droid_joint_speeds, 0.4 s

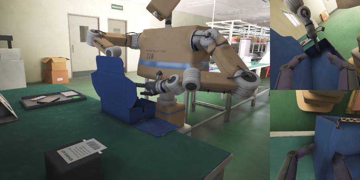R joints 98 20 -117 125 -57 -23 98, 331 -124 823, 21 19 -96, -3 98 19, 3, tips 0 -6 142, 0 14 145. L joints 32 49 -47 119 -41 14 106, 315 55 938, 4 -96 -26, -85 11 -52, 54, tips 0 39 146, 0 -31 147. Torso joints 470. Base. Camera 950 748 1159, -65 -73 -23, -75 67 1

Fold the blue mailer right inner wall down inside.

[0.00, 0.00, 0.01, 0.01, 0.00, 0.00, 0.02, 1.00, 0.000, -0.003, 0.001, 0.000, 0.000, 0.000, 0.01, 0.00, 0.00, 0.00, -0.01, -0.01, 0.00, 0.87, 0.000, -0.031, -0.009, 0.000, 0.057, -0.018, 0.000, 0.000, 0.000, 0.000]
